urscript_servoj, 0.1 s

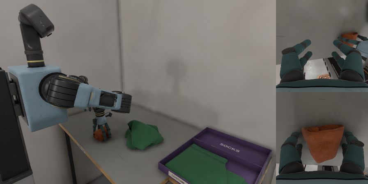R joints 67 2 -101 84 -112 77 -5, 366 74 22, 0 0 -100, 4 -100 0, 112, tips 19 -66 131, 19 66 131, -19 66 131, -19 -66 131. L joints 36 76 -47 118 87 -77 128, 397 278 136, 1 -26 -96, 3 -96 26, 56, tips 18 36 131, 19 -36 131, -19 -36 131, -19 36 131. Torso joints 744. Base. Camera -105 -785 574, 66 70 -27, 72 -69 -3
servoj([1.1750, 0.0390, -1.7574, 1.4735, -1.9550, 1.3456, -0.0958]) # right
rq_move(0) # right
set_thumb([0.019, -0.066, 0.131]) # right
set_index([0.019, 0.066, 0.131]) # right
set_middle([-0.019, 0.066, 0.131]) # right
set_ring([-0.019, -0.066, 0.131]) # right
servoj([0.6330, 1.3347, -0.8207, 2.0650, 1.5265, -1.3418, 2.2322]) # left
rq_move(128) # left
set_thumb([0.018, 0.036, 0.131]) # left
set_index([0.019, -0.036, 0.131]) # left
set_middle([-0.019, -0.036, 0.131]) # left
set_ring([-0.019, 0.036, 0.131]) # left
set_torso([0.744])
set_base([0.000, 0.000, 0.0000])

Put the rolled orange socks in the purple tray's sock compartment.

servoj([1.1726, 0.0377, -1.7596, 1.4703, -1.9581, 1.3420, -0.0958]) # right
rq_move(1) # right
servoj([0.6326, 1.3352, -0.8207, 2.0652, 1.5265, -1.3408, 2.2318]) # left
